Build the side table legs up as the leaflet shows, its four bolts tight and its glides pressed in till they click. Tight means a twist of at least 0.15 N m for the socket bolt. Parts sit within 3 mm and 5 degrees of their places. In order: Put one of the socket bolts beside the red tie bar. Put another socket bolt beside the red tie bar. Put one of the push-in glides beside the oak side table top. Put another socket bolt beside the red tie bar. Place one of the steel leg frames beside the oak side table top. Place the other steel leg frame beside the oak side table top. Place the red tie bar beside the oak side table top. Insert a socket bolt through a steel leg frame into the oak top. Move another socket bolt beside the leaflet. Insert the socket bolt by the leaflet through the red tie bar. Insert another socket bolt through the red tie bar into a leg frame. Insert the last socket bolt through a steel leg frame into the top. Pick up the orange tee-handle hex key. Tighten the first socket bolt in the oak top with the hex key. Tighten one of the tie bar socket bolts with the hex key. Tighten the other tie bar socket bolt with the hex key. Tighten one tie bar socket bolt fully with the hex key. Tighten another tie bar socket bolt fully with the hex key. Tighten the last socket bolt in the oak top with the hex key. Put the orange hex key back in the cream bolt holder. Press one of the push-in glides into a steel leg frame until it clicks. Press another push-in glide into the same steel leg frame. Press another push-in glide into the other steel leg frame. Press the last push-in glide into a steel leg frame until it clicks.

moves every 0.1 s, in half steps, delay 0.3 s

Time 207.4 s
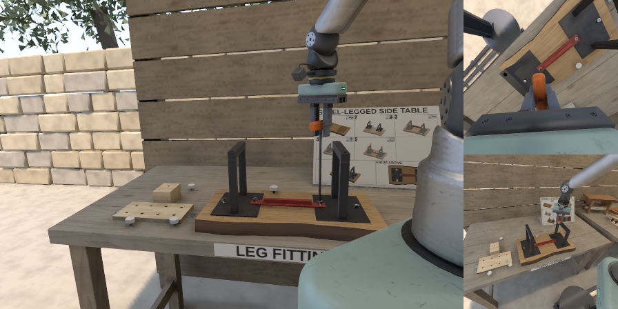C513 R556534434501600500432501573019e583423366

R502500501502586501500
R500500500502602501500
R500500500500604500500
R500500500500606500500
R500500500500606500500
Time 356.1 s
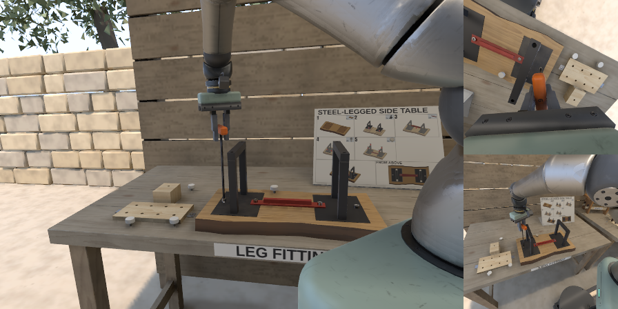C513 R491535450499600500405499469019e505450365

R498498499500394500500
R497498496500396500500
R497498496500396500500
R499498497500394500500
R499498497500394500500
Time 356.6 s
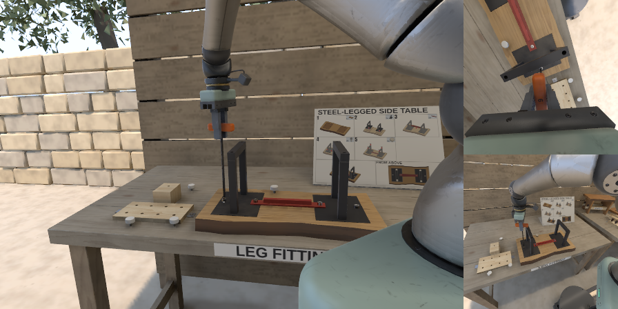C513 R490534450500600501468500405019e511445367

R501500498500396500500
R502500496500396500500
R502500496500394500500
R501498498500394500500
R503498499500396500500
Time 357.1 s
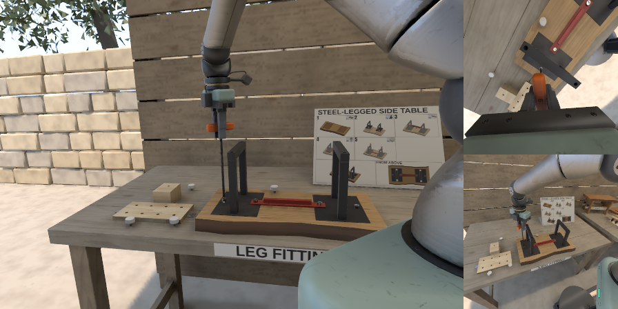C513 R490534449500600500563501423019e519441370

R503498499500396500500e520494509
R503498499500394500500
R503498499500394500500
R504498502500394500500
R502500501500394500500
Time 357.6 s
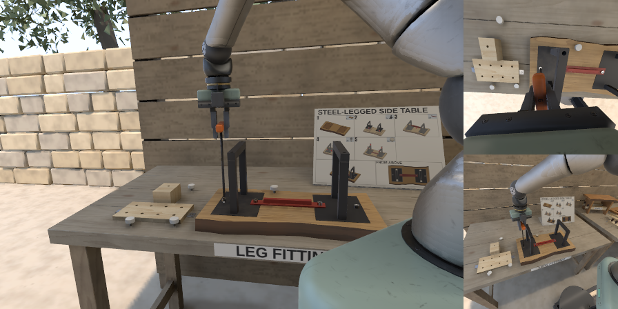C513 R491534448499600500599501514019e526439373

R502500501502396501500
R504498502502396501500
R501498503500394500500
R501500503501394498500
R501500503503396499500
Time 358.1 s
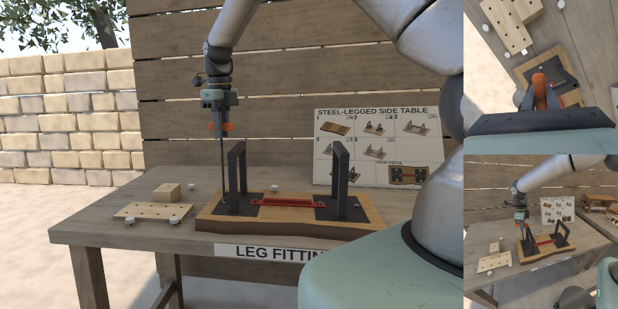C513 R492534449499600500540500592019e533437377

R501498503502396501500
R498498504500394500500
R498500504500402500500
R499504502500440500500
R501506498500480500500
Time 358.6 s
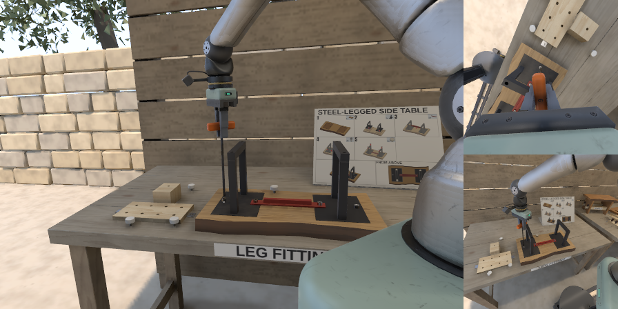C513 R492533450500600500443499582019e540438382

hold
R500500500
hold
hold
hold
R500502500
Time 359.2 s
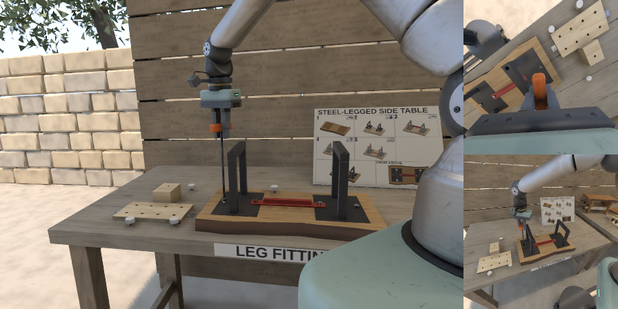C513 R491534450499600500423499564019e542439383

R498504499
R498506499
R500508500
hold
R502504501500506500500
R501502498500544500500
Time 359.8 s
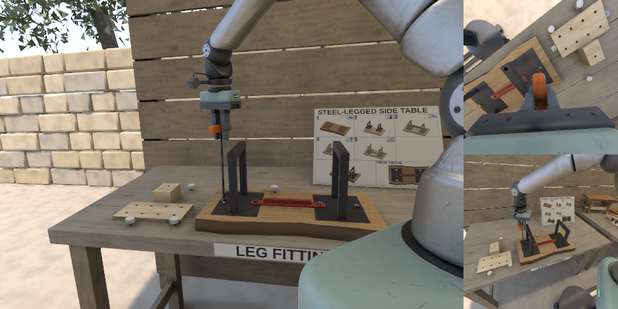C513 R491536450499600500423499564019e541439384

R501500498500586500500
R500500496501602498500
R499500497501604498500
R501500498498606499500e469498481
R501500498498606499500
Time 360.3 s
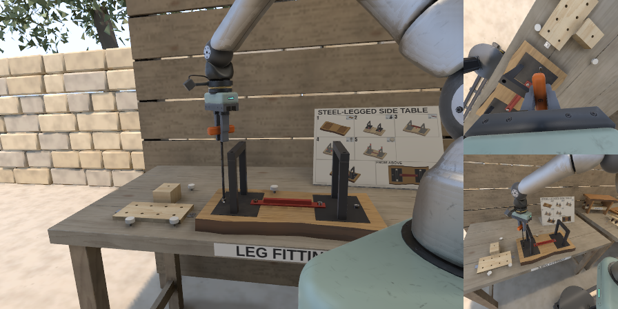C513 R491536449499600500467499594019e538439381

R499500497501606498500
R499500497501604498500
R498500499498604499500
R498500499498606499500
R498500499501606498500
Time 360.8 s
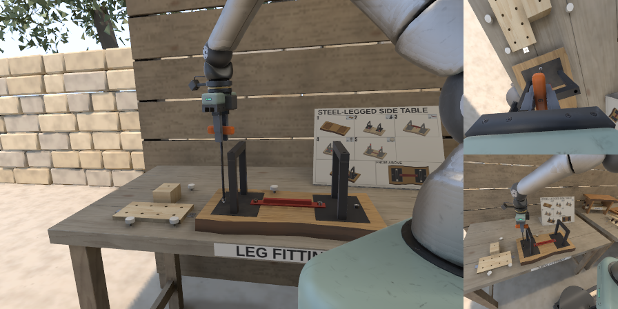C513 R491536449499600500563500578019e530438376

R498500499501606498500
R497500501500606500500
R499500502500606500500
R499500502500604500500
R499500502500604500500
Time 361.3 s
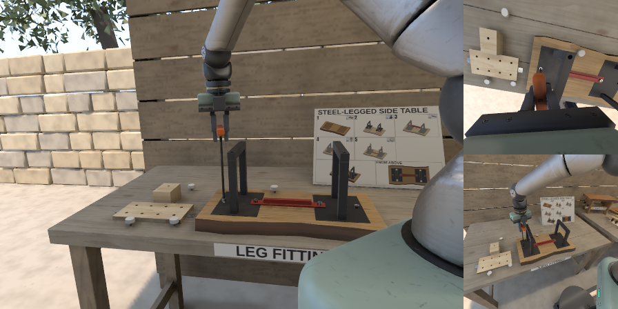C513 R490536449499600500599501486019e523440373

R499500502501606498500e467514485
R499500502501606498500
R499500502501604498500
R501502503500604500500
R501502503500606500500
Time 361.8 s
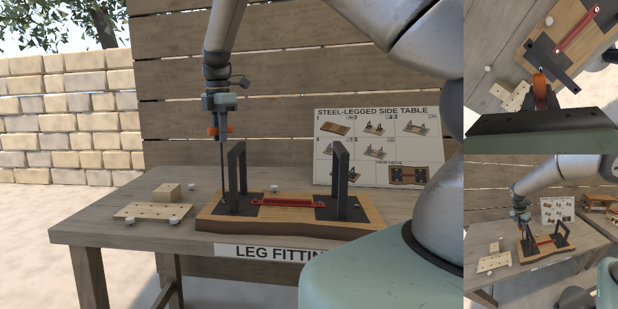C513 R490536449500600500540500408019e516443369

R501502503501606498500
R501502503501606498500e468522488
R504502502500606500500
R504502502500606500500
R504502502501598498500
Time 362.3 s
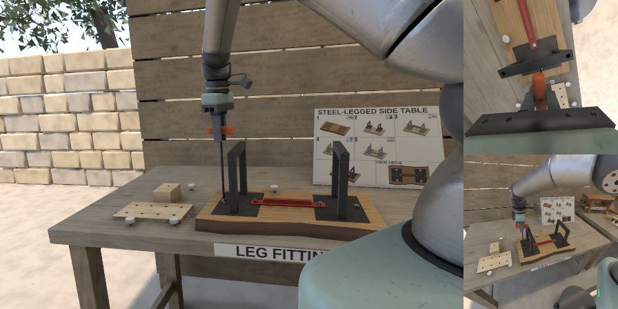C513 R490536450500600500443500418019e508448366

R502502501501560498500
hold
hold
R500502500501500498500
hold
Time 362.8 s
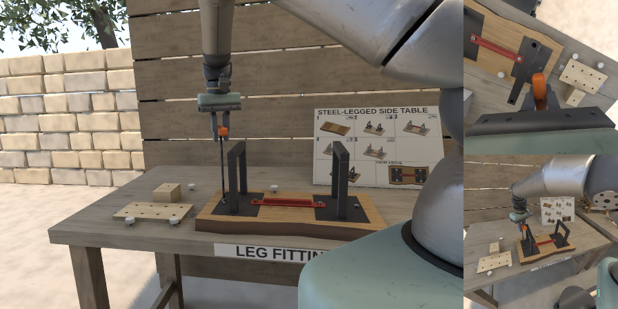C513 R491536450499600500404499472019e504451364

hold
R502494501
R502488501501492498500
R500488500501454498500
R498494499501414498500
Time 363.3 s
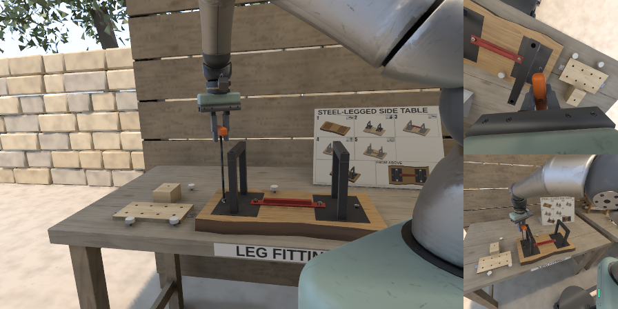C513 R491536450500600500404500472019e504451364

R496498498500398500500e520484509
R496498498499396502500
R496498498499396502500
R499498497500396500500
R499498497500396500500
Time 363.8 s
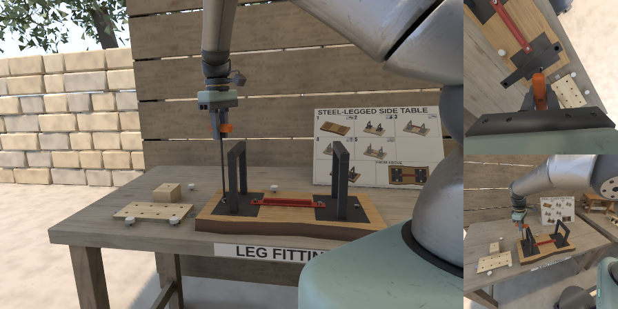C513 R490535449500600500450500414019e509447366

R499498497500396500500
R501498498500394500500
R502500496500394500500
R502500496500394500500
R502498496500396500500
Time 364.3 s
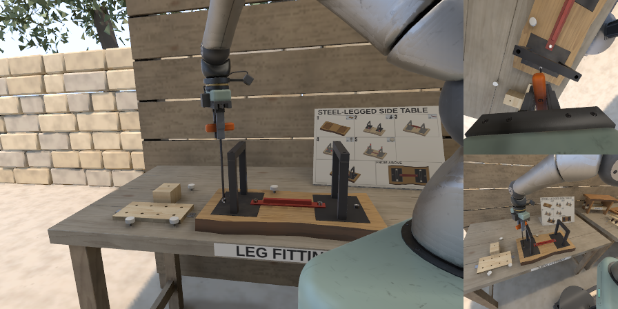C513 R490534449500600500547500412019e517442369

R503498499500396500500e522490510
R503498499500394500500
R503500499500394500500
R504498500500396500500
R504498502500396500500
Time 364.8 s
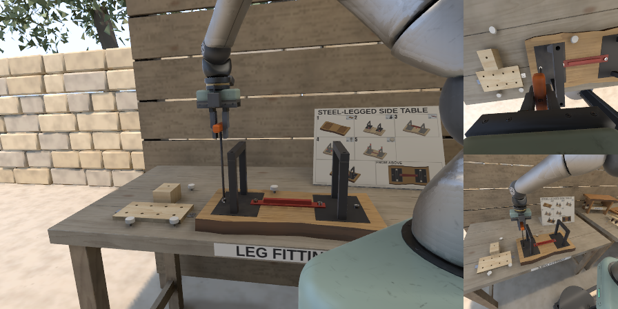C513 R490534448500600500600500494019e524439372

R502500501502394501500
R502500501502394501500
R504498502500394500500
R503498504500396500500
R501498503500396500500
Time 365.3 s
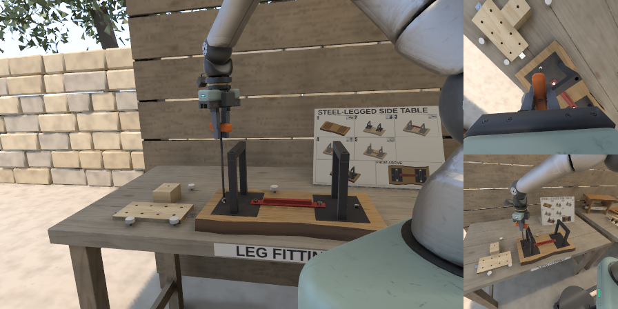C513 R491534448499600500558500582019e532437376

R499498502501394498500
R500500504503394499500
R500500504502394501500e518504512
R501500503500404500500
R499502502500442500500
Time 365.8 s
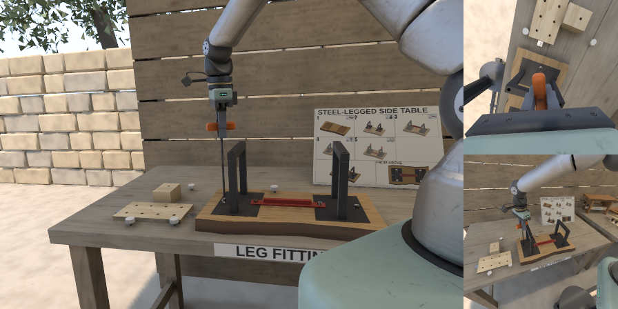C513 R491534449500600500460500592019e538438381

R500506500500480500500
hold
hold
hold
R498500499
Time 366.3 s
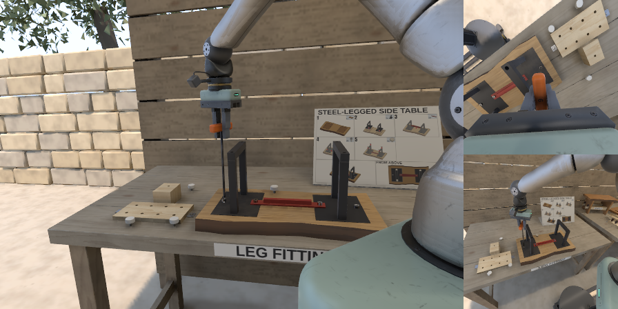C513 R492534450500600500423500564019e541439383

R498502499
R497504501
R500508500
R500508500
R500504500
R500502500500524500500
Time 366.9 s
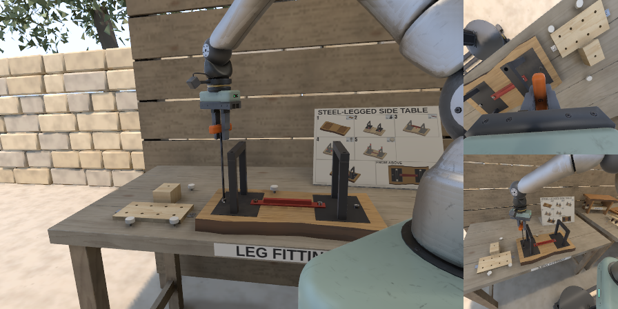C513 R491536450500600500423500564019e540439383

R501500498500566500500
R502500496500596500500
R501500498500604500500
R501500498498606499500
R499500497498606499500
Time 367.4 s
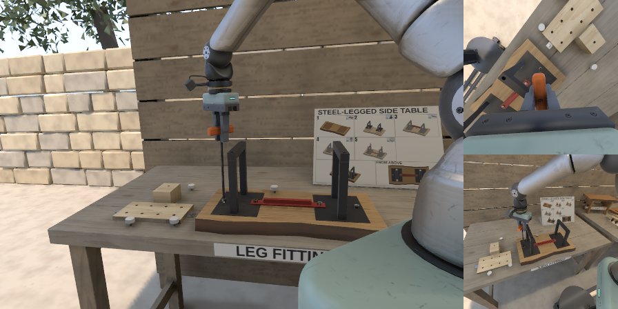C513 R491536449499600500458499591019e538439381

R499500497500604500500
R499500497500604500500
R498500499498606499500
R496500498498606499500
R496500498500606500500
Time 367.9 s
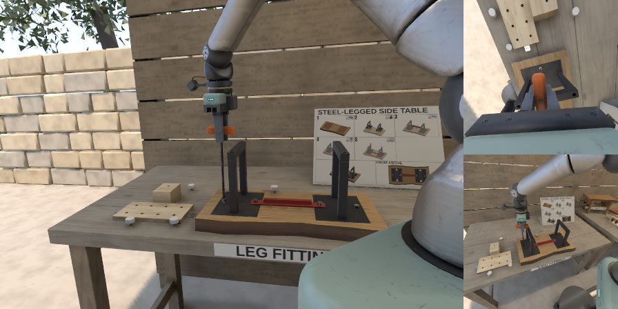C513 R491536449499600500555500583019e531439377

R498500499500606500500e469504481
R498500499500606500500
R497500501500606500500
R497500501500606500500
R497500501500606500500
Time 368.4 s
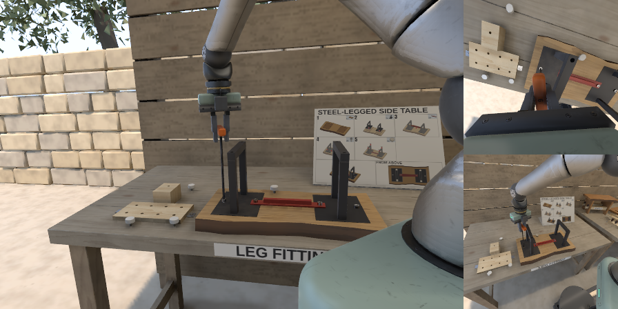C513 R491536448499600500600501496019e523440373

R499500502500604500500
R499500502500604500500
R499500502500606500500
R499500502500606500500
R501502503500606500500
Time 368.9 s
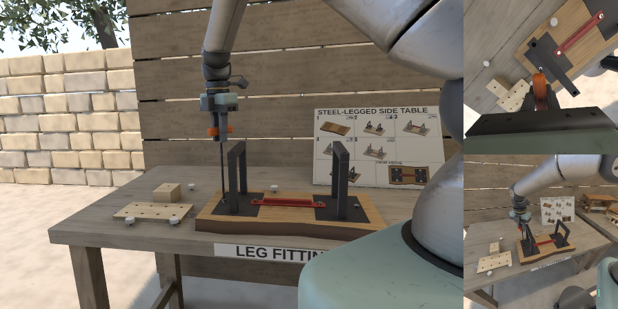C513 R490536449499600500549500413019e516443369

R501502503500606500500e467522489
R501502503500606500500
R501502503500606500500
R504502502500606500500
R504502502500604500500
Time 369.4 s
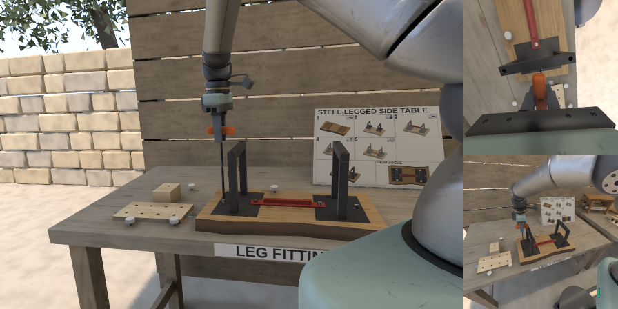C513 R490537450499600500450500413019e508448366

R502502501500580500500
R500500500501538498500
R500500500
R502500501500500500500
hold
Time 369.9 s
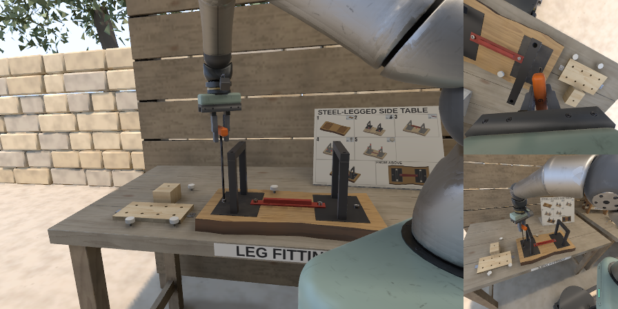C513 R491537450499600500404499473019e503451364

hold
R500494500501500498500
R498488499501494498500
R497488501501456498500
R497494501500414500500
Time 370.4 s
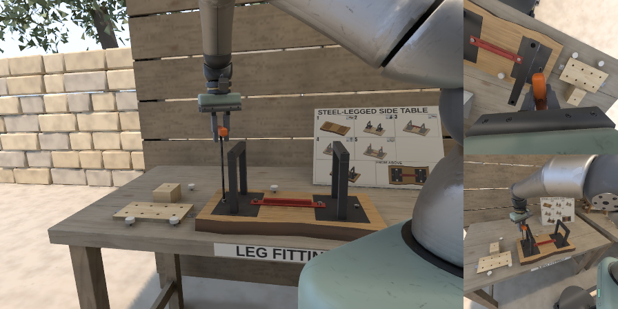C513 R491536450499600500404499473019e503451364

R498498499500398500500e520482509
R497498496500396500500
R496498495500394500500
R499498497500394500500
R499498497500396500500
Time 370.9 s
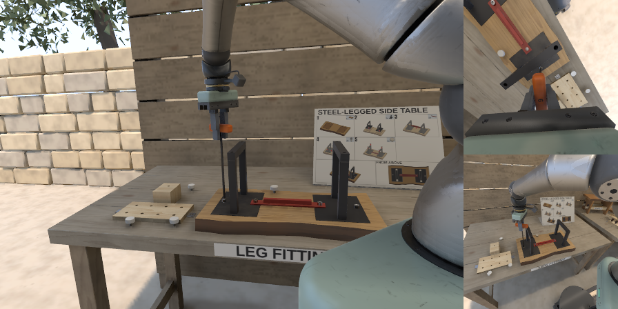C513 R490535449500600500448500415019e508447365

R501500498500396500500
R502500496500394500500
R502498496500396500500
R500498496500394500500
R501500498500394500500e522490510
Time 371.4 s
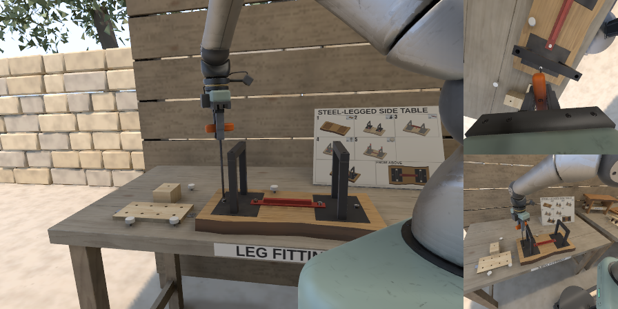C513 R490535449500600500545500411019e516442369

R503498499500396500500
R504498497500396500500
R504498500500394500500
R504498500500394500500
R502498501500394500500
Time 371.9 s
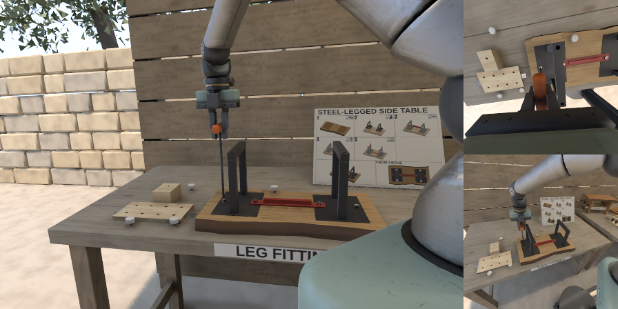C513 R490534448500600500600500491019e523439372

R502500501500396500500
R504500502500396500500
R504498502502394501500
R501498503502394501500
R501500503500394500500
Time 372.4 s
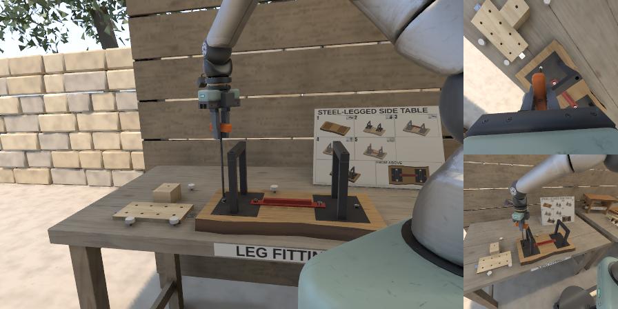C513 R491534448500600500560500580019e531438376

R501500503500394500500
R501498503500396500500e517504511
R498498504502396501500
R498500504502402501500
R501502503501440498500
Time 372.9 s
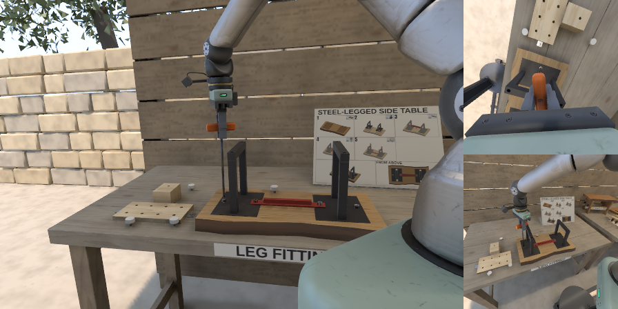C513 R492534449499600500462500593019e537438380

R500506500500480500500
hold
R500502500500500500500
R500500500
hold
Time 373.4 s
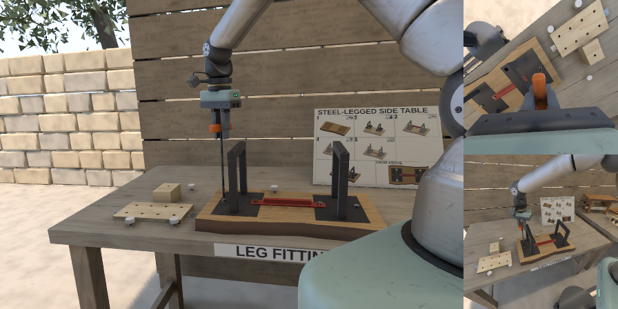C513 R491535450499600500424499565019e540439382

hold
hold
R500502500
R500506500
R500510500
hold
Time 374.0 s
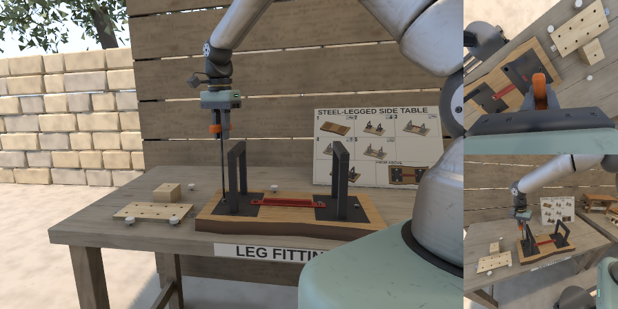C513 R491535450499600500424499565019e540439383

R502502501500508500500
R501500498500546500500
R499500497498584499500
R499500497499600497500
R499500497498604499500
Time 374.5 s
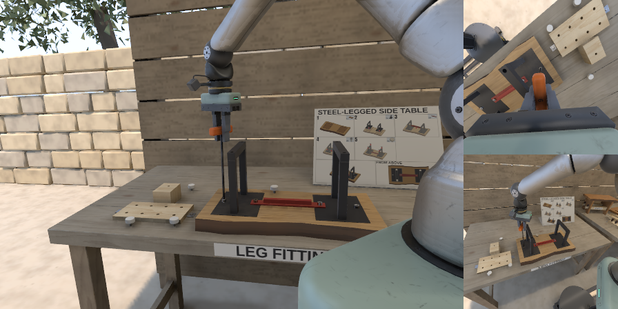C513 R492536450499600500435499576019e539439382

R500500496500606500500
R499500497500606500500
R499500497498606499500
R498502499498606499500
R497502496500606500500
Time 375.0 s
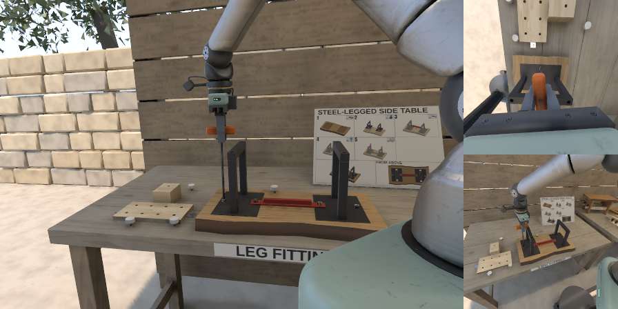C513 R491536449500600500529500596019e532439378

R497502496500604500500
R498500499500604500500
R497500501497606501500e467508485
R497500501500606500500
R497500501500606500500
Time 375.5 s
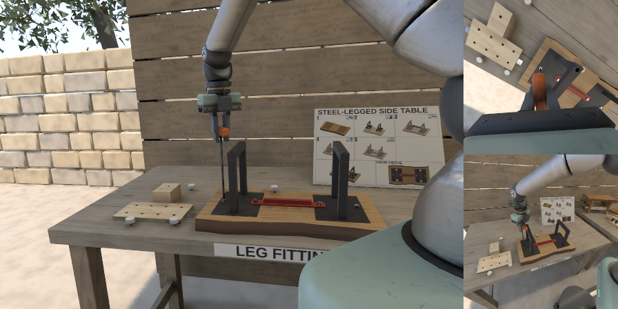C513 R491537448500600500597500525019e525439374

R499502502500606500500
R498502504500604500500
R497502501500604500500
R499502502500606500500
R498500504498606499500
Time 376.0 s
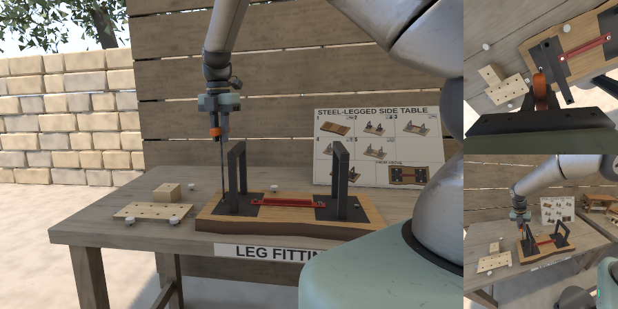C513 R490537449499600500572500431019e517442370

R500500504498606499500
R501502503500606500500
R502502501501606498500
R502502501501606498500e469522486
R504502502500606500500
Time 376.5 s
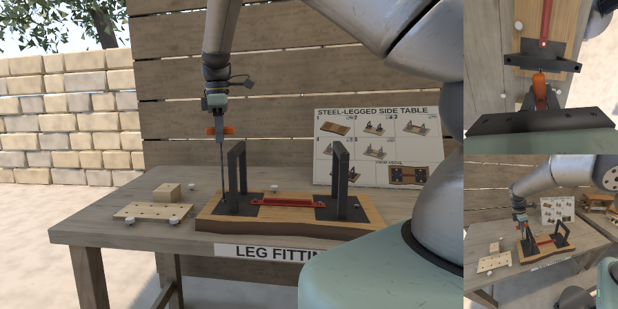C513 R490537450499600500478499403019e510446367

R504502502500606500500
R502500501498598499500
R500500500499560497500
hold
R503500499500502500500
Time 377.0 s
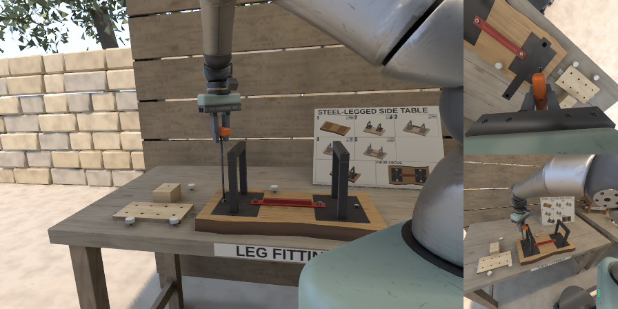C513 R491537450499600500406499466019e503452364

hold
hold
R500494500
R499486502499492497500
R497488501498456499500
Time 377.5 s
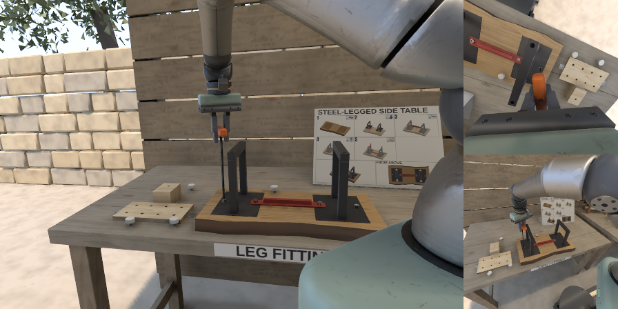C513 R491537450499600500403499474019e503452364

R496496498500416500500
R496498498502398501500e520480504
R496496498502394501500
R499498497500394500500
R499498497500396500500
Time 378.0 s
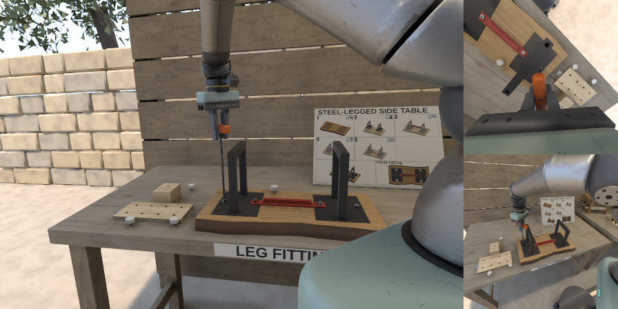C513 R490535450500600500430500428019e506449365

R497500496500396500500
R500500496500394500500
R500498496500394500500
R502498496500394500500
R502500496500396500500e523488508
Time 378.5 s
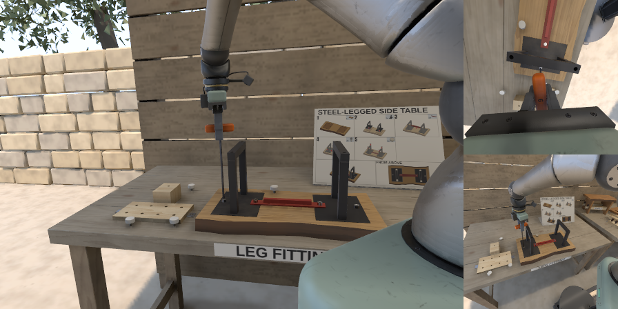C513 R490535449500600500525500403019e514444368

R504498497500396500500
R503498499500394500500
R503498499500394500500
R503500499500394500500
R503498499500394500500
